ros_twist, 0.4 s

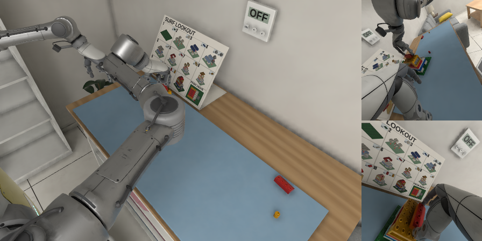R 712 135 955, 0 0 -100, 89 -45 0, 38, tips 12 13 134, 17 86 135, 7 48 68, -11 47 60. L 593 377 945, 0 0 -100, -41 91 0, 52, tips 11 -4 134, 16 -97 135, 7 -47 80, -11 -43 71. Base. Camera 182 -453 1585, 51 46 -73, 66 -75 0

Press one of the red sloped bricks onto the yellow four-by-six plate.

right_twist: {linear: {x: -0.003, y: 0.002, z: -0.011}, angular: {x: 0.01, y: -0.01, z: -0.02}}
right_gripper: {position: 0.023}
right_thumb: {thumb_x: 0.003, thumb_y: -0.001, thumb_z: 0.000}
right_index: {index_x: 0.000, index_y: 0.000, index_z: 0.000}
right_middle: {middle_x: 0.000, middle_y: 0.000, middle_z: 0.000}
right_ring: {ring_x: 0.000, ring_y: 0.000, ring_z: 0.000}
left_twist: {linear: {x: 0.000, y: 0.000, z: 0.000}, angular: {x: 0.00, y: 0.00, z: 0.00}}
left_gripper: {position: 0.052}
left_thumb: {thumb_x: 0.000, thumb_y: 0.000, thumb_z: 0.000}
left_index: {index_x: 0.000, index_y: 0.000, index_z: 0.000}
left_middle: {middle_x: 0.000, middle_y: 0.000, middle_z: 0.000}
left_ring: {ring_x: 0.000, ring_y: 0.000, ring_z: 0.000}
cmd_vel: {linear: {x: 0.000, y: 0.000}, angular: {z: 0.000}}
